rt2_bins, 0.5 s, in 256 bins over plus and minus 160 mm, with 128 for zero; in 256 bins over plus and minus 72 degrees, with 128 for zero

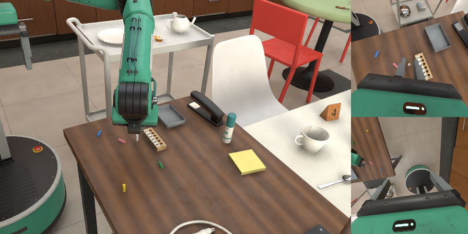R 568 104 1058, 0 0 -100, 0 -100 0, 110. L 602 404 835, -51 29 -81, 50 87 0, 21. Camera 1239 84 1386, -66 47 -58, 52 85 8

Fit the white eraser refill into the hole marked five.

0 128 128 128 128 128 128 0 128 127 127 128 128 128 206
